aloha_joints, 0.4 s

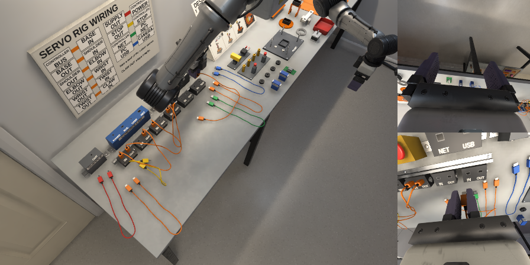R joints -20 45 -104 122 -26 -83 104, -173 -175 923, -6 -2 -100, -1 100 -2, 15. L joints 11 25 -32 104 27 -99 36, 402 198 944, 0 0 -100, 0 -100 0, 94. Torso joints 571. Base. Camera 340 -798 1760, -32 40 -86, 79 62 0
[0.184, 0.431, -0.563, 1.823, 0.469, -1.732, 0.621, 1.00, -0.350, 0.782, -1.806, 2.133, -0.449, -1.452, 1.808, 0.16, 0.571, 0.000, 0.000, 0.000]

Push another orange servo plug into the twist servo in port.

[0.184, 0.431, -0.564, 1.823, 0.468, -1.731, 0.621, 1.00, -0.428, 0.668, -1.818, 1.832, -0.789, -1.407, 1.995, 0.00, 0.571, 0.000, 0.000, 0.000]
